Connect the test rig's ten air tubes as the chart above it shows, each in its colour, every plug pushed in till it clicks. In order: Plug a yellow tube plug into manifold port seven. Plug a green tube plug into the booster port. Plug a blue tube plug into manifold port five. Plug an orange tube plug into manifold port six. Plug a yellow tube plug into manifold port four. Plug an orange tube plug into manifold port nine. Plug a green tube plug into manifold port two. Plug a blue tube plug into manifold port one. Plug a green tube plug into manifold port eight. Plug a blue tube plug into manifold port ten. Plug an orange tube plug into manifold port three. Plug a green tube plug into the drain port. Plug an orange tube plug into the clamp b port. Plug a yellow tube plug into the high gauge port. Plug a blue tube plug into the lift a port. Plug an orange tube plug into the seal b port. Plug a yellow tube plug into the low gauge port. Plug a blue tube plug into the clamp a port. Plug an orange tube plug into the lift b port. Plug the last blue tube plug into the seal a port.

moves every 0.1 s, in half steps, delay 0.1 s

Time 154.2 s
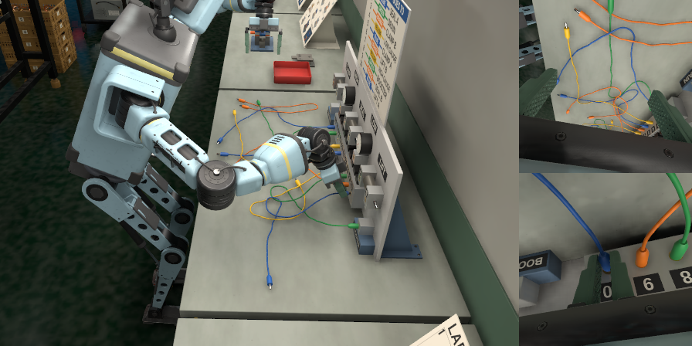C538 R567716504550587500501500600012e476676462 L505672663500594465600500499110e446648722

R520500499
R518500499
hold
R506500500
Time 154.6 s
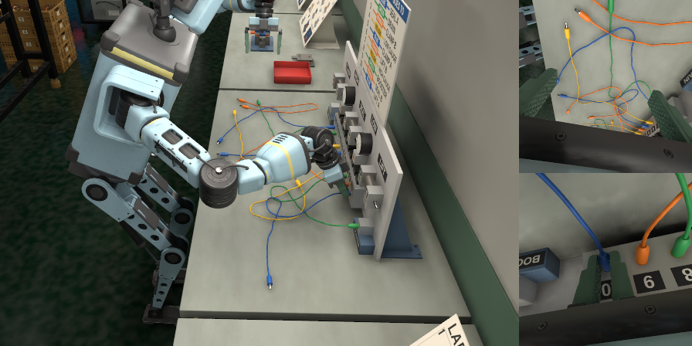C538 R569716504549587500501500600012e478676464 L505672663500594465600500499110e446648722

R498500500
hold
R498500500
R498500500
hold
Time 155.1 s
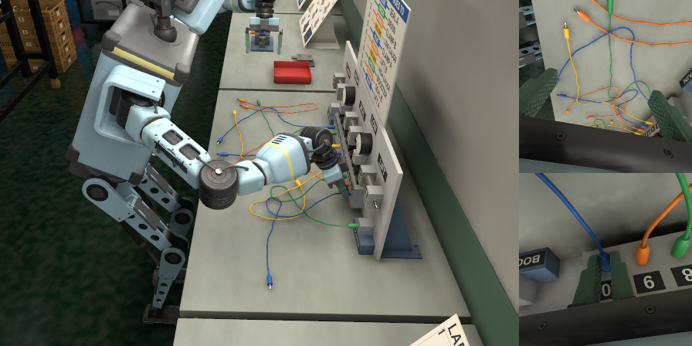C538 R569717504550587500501500600012e477676463 L505672663500594465600500499110e446648722

R498500500500500500516
hold
hold
hold
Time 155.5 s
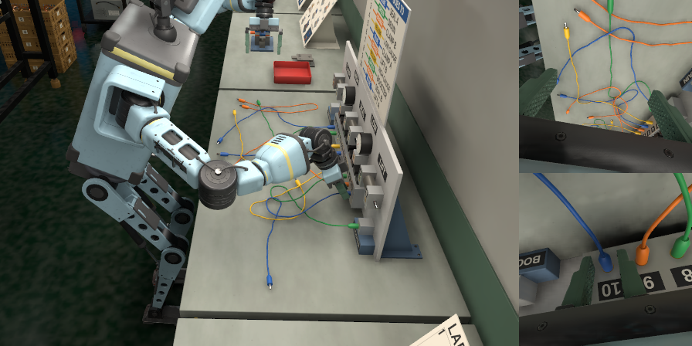C538 R568717504550587500501500600028e477676463 L505672663500594465600500499110e446648722

R498498500 L500502500500502500495
R490490499500498500500 L496510498498512500500
R478478500500494502510e489484483 L492522495498528500488
R452468499500484504500e474478468 L483540491496552500500
R428462497498470504524e457474453 L477556488494576502486
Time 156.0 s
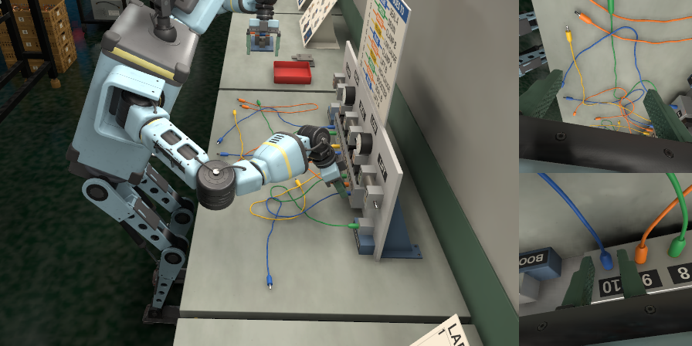C538 R566714504550587501499500600032e476675461 L505675663496594465599500489093e446649722

R407464495498454506500 L473568486492590503500
R393468494499440510521 L473574486492598505484
R391462492497430510500 L471576490492600507500e547522479
R395452489495426508515 L471578492494602506484e552520472
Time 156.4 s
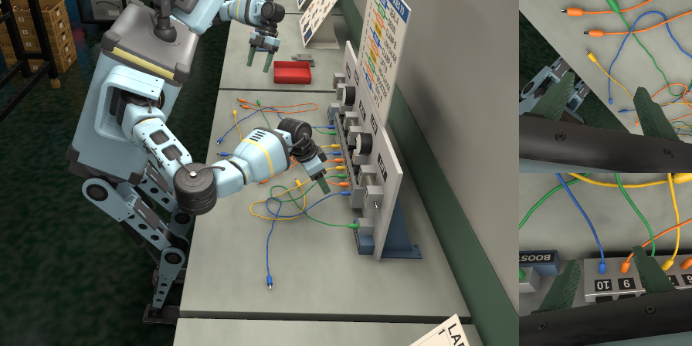C538 R547706504543589515467500594071e463669450 L499689660472591471572500431065e453653720

R403440487495426508500 L473578494496602506500e552522470
R409428484494424506511 L475576494496600506487e552526466
R412422480494422506500 L480570495499594508500e548520467
R414420480494424504510 L484562495500584506496e544508467
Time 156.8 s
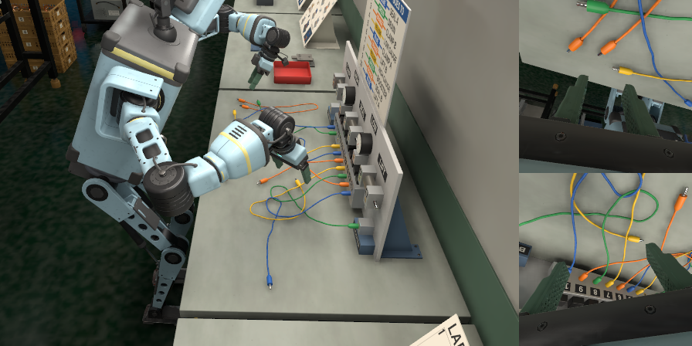C538 R525694501525592530422501563097e451662442 L493706658454589498503500400036e464658713

R420424480496430504500 L490546497500562504500e530504476
R428430481496436502503 L494528498500540502500e519496485
R447450486496452502500 L496514500500518500500
R467470492496470502500 L500504500500504500500
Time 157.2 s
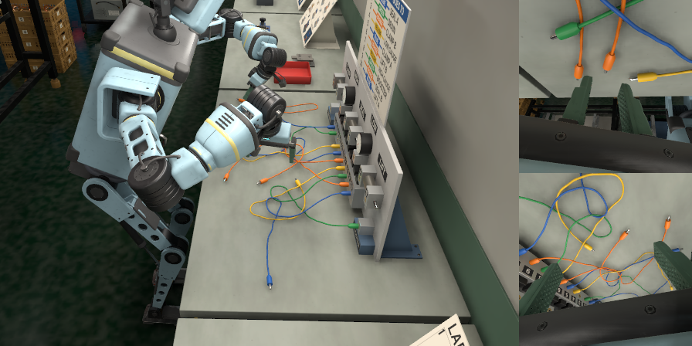C538 R508677497506593535401501515110e446657440 L491717658455587522456500410032e471659708

R486484497498484502500
hold
hold
L496508500500498500500
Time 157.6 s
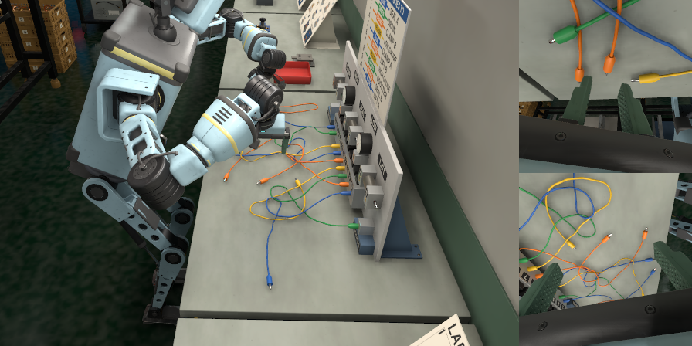C538 R503673496500594534400500500110e446656440 L491717658456587523454500411032e472659708

L494518502500496500497
R500500500 L492528503500496500500
L494536502500496500500
L494536500500496500500
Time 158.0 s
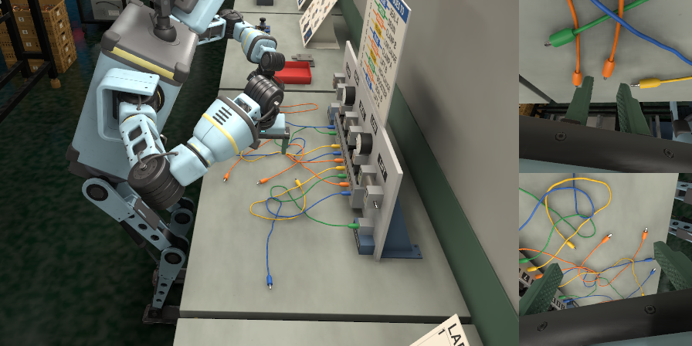C538 R503673496500594534400500501110e446656440 L490721658455587522456500410029e471661708

L498530500
L500522500
L500514500500500500471
hold
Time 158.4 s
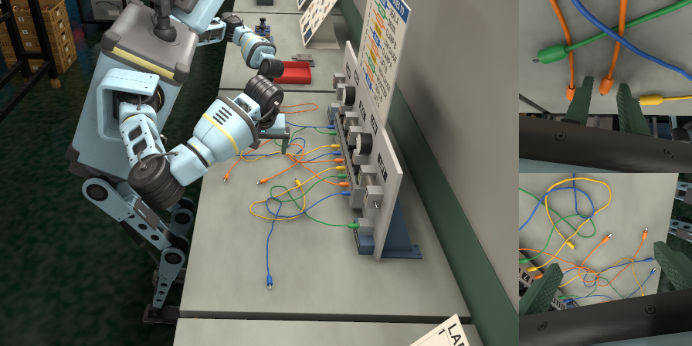C538 R503673496500594534400500501110e446656440 L489727658455587521458500409029e471664708

hold
hold
L500498500
L502480496500494500500
